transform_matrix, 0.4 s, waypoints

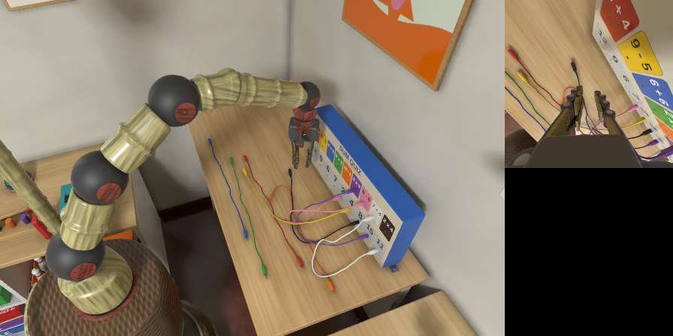R 752 89 134, 2 1 -100, 76 -65 1, 24. Camera 242 -584 989, 29 62 -72, 88 -48 -6
matrix: 0.654 0.756 0.019 0.752 0.756 -0.654 0.014 0.089 0.023 0.005 -1.000 0.134; gripper: 0.024

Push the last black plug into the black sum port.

matrix: 0.432 0.902 0.014 0.756 0.901 -0.432 0.023 0.165 0.026 0.003 -1.000 0.064
